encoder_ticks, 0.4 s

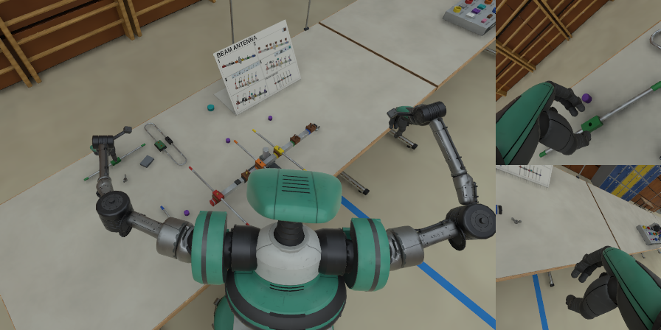R joints 118 77 -80 96 83 -76 19, 579 -405 239, 0 0 -100, 100 1 0, 28, tips 15 25 124, 24 68 125, 6 69 125, -10 40 66, -21 39 59. L joints 105 76 -98 55 77 -49 31, 569 701 49, 0 -1 -100, -72 -69 0, 32, tips 15 -23 124, 24 -71 125, 6 -71 125, -10 -41 66, -21 -39 60. Torso joints 132. Base. Camera -261 75 1157, 59 4 -81, 5 -100 -2
3392,2928,1138,3145,2997,1180,2265,28,15,25,124,24,68,125,6,69,125,-10,40,66,-21,39,59,3244,2911,938,2677,2927,1487,2398,32,15,-23,124,24,-71,125,6,-71,125,-10,-41,66,-21,-39,60,132,0,0,2048

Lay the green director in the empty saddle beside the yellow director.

3392,2928,1139,3145,2997,1179,2265,29,15,25,124,24,68,126,6,68,125,-10,40,66,-21,40,59,3198,2897,933,2656,2942,1533,2405,21,16,-34,122,24,-65,124,6,-66,124,-10,-41,64,-21,-40,58,132,0,0,2048
